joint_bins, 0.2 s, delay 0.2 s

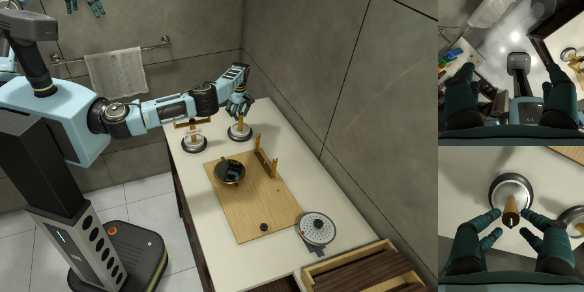R joints 99 58 -113 58 -78 79 29, 539 -494 111, 0 0 -100, -86 52 0, 30, tips 19 -23 131, 19 23 131, -19 23 131, -19 -23 131. L joints 145 7 -131 41 -34 115 -64, 492 147 514, 0 0 -100, 0 -100 0, 112, tips 19 66 131, 19 -66 131, -19 -66 131, -19 66 131. Torso joints 733. Base. Camera -524 -781 986, 67 24 -70, 33 -94 -1

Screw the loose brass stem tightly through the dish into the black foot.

128 128 128 128 128 128 128 41 128 127 127 128 126 128 128 126 128 128 130 128 128 128 128 128 128 128 128 255 128 128 128 128 128 128 128 128 128 128 128 128 128 128 128 128
